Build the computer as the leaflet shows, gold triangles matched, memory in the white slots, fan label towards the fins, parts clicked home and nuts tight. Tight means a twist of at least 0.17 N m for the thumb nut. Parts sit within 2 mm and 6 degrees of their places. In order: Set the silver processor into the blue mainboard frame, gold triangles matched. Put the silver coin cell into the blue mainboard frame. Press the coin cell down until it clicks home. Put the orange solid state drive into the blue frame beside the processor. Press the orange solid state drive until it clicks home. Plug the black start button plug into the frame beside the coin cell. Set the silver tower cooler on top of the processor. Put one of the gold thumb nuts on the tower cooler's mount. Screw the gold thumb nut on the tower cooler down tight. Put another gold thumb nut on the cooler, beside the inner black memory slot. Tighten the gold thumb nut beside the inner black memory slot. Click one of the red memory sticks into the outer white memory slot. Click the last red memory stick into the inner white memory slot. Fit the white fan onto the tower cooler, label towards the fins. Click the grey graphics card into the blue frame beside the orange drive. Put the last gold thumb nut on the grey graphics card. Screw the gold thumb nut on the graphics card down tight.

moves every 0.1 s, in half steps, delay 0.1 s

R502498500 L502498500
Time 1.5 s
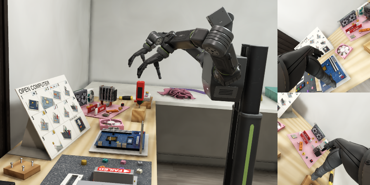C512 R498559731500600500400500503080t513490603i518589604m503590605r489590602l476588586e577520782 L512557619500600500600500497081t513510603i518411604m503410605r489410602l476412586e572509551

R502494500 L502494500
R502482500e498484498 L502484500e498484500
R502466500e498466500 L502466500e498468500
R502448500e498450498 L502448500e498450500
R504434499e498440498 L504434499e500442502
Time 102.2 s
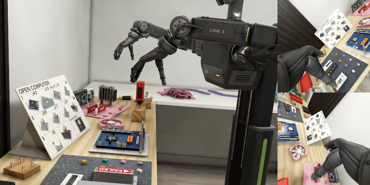C512 R478543679500600500418500443080t513490603i518589604m503590605r489590602l477587586e562517723 L506543506500600500595500470081t513510603i518411604m503410605r489410602l476412586e600504471

B512436501
B511440501
B510445501
B509451501
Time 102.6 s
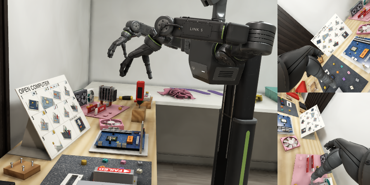C512 R467543703500600500418500442080t513490603i518589604m503590605r489590602l477587586e551517748 L496543530500600500596500471081t513510603i518411604m503410605r489410602l476412586e590504496

B508458501
B506466501
B505475501
B503484500
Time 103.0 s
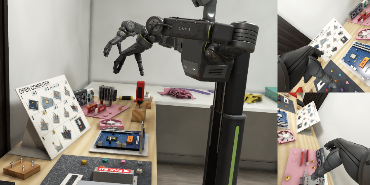C512 R461543718500600500419500442080t513490603i518589604m503590605r489590602l477587586e543517765 L489543546500600500596500471081t513510603i518411604m503410605r489410602l476412586e583505513

hold
hold
hold
hold
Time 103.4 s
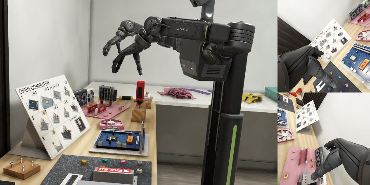C512 R460543720500600500419500442080t513490603i518589604m503590605r489590602l477587586e542517768 L488543547500600500596500471081t513510603i518411604m503410605r489410602l476412586e581505517

hold
hold
R496512516500488500500t500505501i500490501m500494500r500494500l500496502
R493526527500474500500t500510501m500489500r500489500
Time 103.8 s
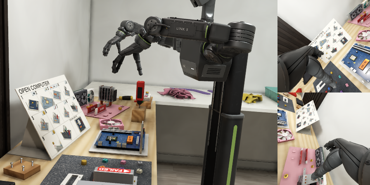C512 R460543720500600500419500442080t513490603i518589604m503589605r489590602l477587586e542517768 L488543548500600500596500471081t513510603i518411604m503410605r489410602l476412586e581504516

R484554550500458500500t500508501i500492501m500495500r500494500l500496502
R475580569500446500500t500505500m500495500r500495500l500497501
R472602579500442500500t500505501i500496501
R472616577500444500500t500516501i500490501m500495500
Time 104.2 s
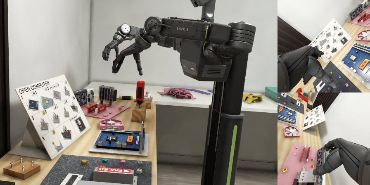C512 R457552728500600500434500425068t513499605i518579605m503581605r489581602l478579590e541518768 L488543547500600500596500471081t513510603i518411604m503410605r489410602l476412586e581504516

R475624567500448502500t500503500i500498500m500499500l499502499
R481628556502454502500t500511500i500495500m500497500
R487620541502464502500t500492499i500506499m500501500
R493610527502474502500
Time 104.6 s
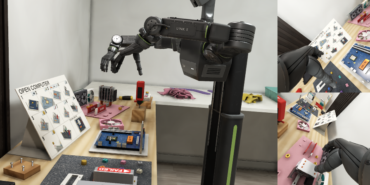C512 R453571738501600499457499410054t513509605i518573606m503578605r489580602l477577591e534520766 L488543548500600500596500471081t513510603i518411604m503410605r489410602l476412586e581504516

R498588516m500501500
R501568508
R501540504
R502520500502498500500t500499500
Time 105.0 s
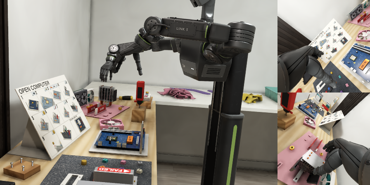C512 R452585741500600499465499406065t513501605i518578605m503579605r489580602l477577591e529524763 L488543548500600500596500471081t513510603i518411604m503410605r489410602l476412586e581504516

R502506500
hold
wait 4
R502496496
hold
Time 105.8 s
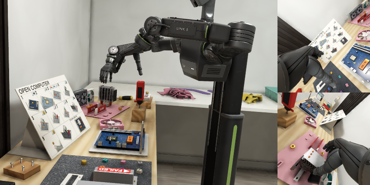C512 R452587741500600500465500406066t513500605i518578605m503579605r489580602l477577591e528525763 L488543548500600500596500471081t513510603i518411604m503410605r489410602l476412586e581504516

hold
hold
hold
R502510498500502500500
R502522498500504500500
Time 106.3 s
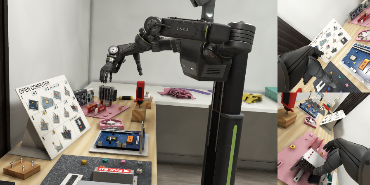C512 R452587741500600500466500406066t513500605i518578605m503579605r489580602l477577591e529525763 L488543548500600500596500471081t513510603i518411604m503410605r489410602l476412586e581504516

R501538496
R501550496500504502500
R501554496500504502500
R502554498
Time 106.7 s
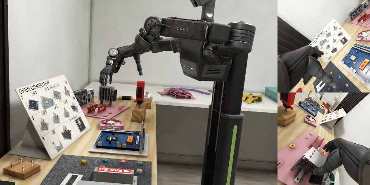C512 R451592741500600500464500407066t513500605i518578605m503579605r489580602l477577591e528526762 L488543548500600500596500471081t513510603i518411604m503410605r489410602l476412586e581504516

R502546500
R502538500
R502528500
R502518500
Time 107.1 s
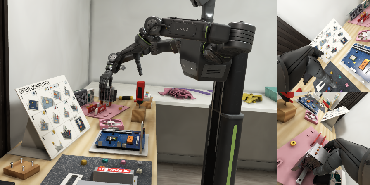C512 R451600740500600500463500407066t513500605i518578605m503579605r489580602l477577591e526529761 L488543548500600500596500471081t513510603i518411604m503410605r489410602l476412586e581504516

hold
hold
hold
hold
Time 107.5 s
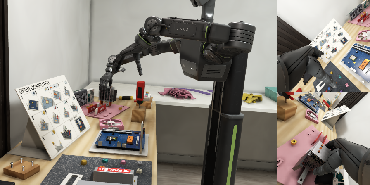C512 R451602741500600500463500407066t513500605i518579605m503579605r489580602l477577591e526530761 L488543548500600500596500471081t513510603i518411604m503410605r489410602l476412586e581504516

Rt500504500i500494500m500495500r500495500l500495501
hold
Rt500504500i500494500m500495500r500495500l499495500
Rt500504500i500494500m500495500r500495500l499503499
Rt500504500i500494500m500495500r500495500
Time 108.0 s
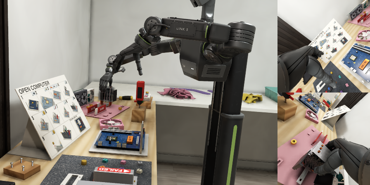C512 R451602740500600500463500407056t513504605i518572605m503574605r490574602l477570593e526530761 L488543547500600500596500471081t513510603i518411604m503410605r489410602l476412586e581504516

Rt500504500i500495500m500495500r500495500
Rt500504500i500495500m500495500r500495500l500502500
Rt500504500i500495500m500495500r500495500
Rt500504500i500500501m500495500r500495500
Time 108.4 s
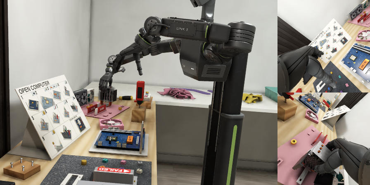C512 R451602740500600500463500407046t513508605i517567605m503567605r490568602l477576591e526530761 L488543547500600500596500471081t513510603i518411604m503410605r489410602l476412586e581504516

Rt500504500i500501500m500495500r500495500
Rt500504500m500498500r500495500
Ri500497499r500495500
Rt501516498i500491499m500496499r500498500l500499500
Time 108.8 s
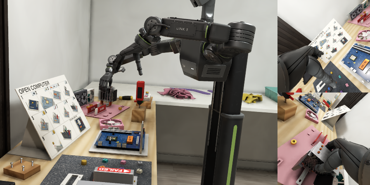C512 R451602740500600500463500407042t513511605i518567605m503564606r489563602l477576592e526530761 L488543548500600500596500471081t513510603i518411604m503410605r489410602l476412586e581504516

Rt502527494i500485498m500493498r500497499
Rt502530491i500485497m500492497r500496499l500498500
Rt502531491i499484496m500490497
Rt501530491i499483496l500498500
